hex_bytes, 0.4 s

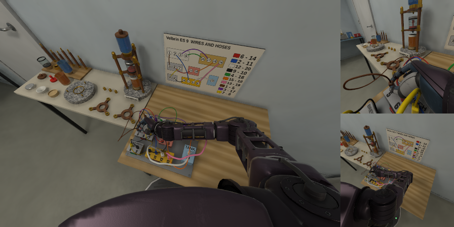R -158 583 281, -71 69 -15, -21 -1 98, 0, tips 14 30 104, 22 47 105, 6 37 53, -9 36 47, -18 35 43. Base. Head -5 57. Camera 648, 0 84 54, 100 0 0

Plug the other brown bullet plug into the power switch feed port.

7DA831806800800800FFF8088237EB80C7EB7ED800800800800800800800800800800800800800800
